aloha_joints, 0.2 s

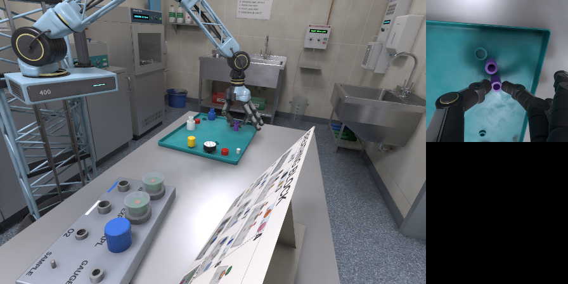R joints -42 51 4 85 -7 41 32, 631 546 42, 8 3 -100, 95 30 8, 16, tips 0 -22 175, 30 110 169, 0 18 177, -30 108 170. Torso joints 551. Base. Camera 1180 -348 439, -55 72 -43, 77 63 6
[-0.735, 0.883, 0.062, 1.476, -0.128, 0.710, 0.562, 0.10, 0.000, -0.022, 0.175, 0.030, 0.110, 0.169, 0.000, 0.018, 0.177, -0.030, 0.108, 0.170, 0.551, 0.000, 0.000, 0.000]

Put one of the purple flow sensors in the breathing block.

[-0.734, 0.864, 0.063, 1.481, -0.127, 0.723, 0.560, 0.01, 0.000, -0.012, 0.172, 0.030, 0.104, 0.172, 0.000, 0.002, 0.172, -0.030, 0.109, 0.169, 0.551, 0.000, 0.000, 0.000]
